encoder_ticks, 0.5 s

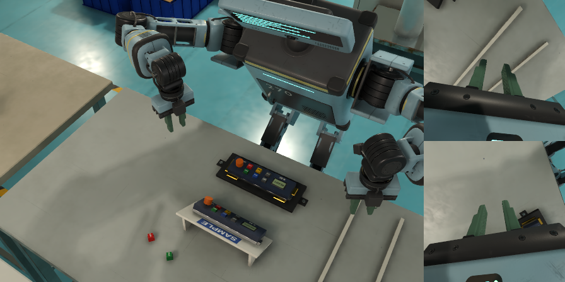R joints 142 49 -89 114 108 -99 0, 454 -222 127, 0 0 -100, -91 41 0, 30. L joints 148 65 -96 112 -74 102 -103, 452 338 128, -1 0 -100, -49 87 0, 30. Torso joints 315. Base. Camera 1125 365 1042, -55 -38 -75, -54 84 -3
3664,2611,1039,3341,3276,919,2048,30,3733,2788,956,3320,1211,3208,880,30,315,0,0,2048

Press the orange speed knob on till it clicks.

3665,2630,1041,3330,3275,901,2037,30,3733,2788,957,3320,1211,3208,880,30,315,0,0,2048
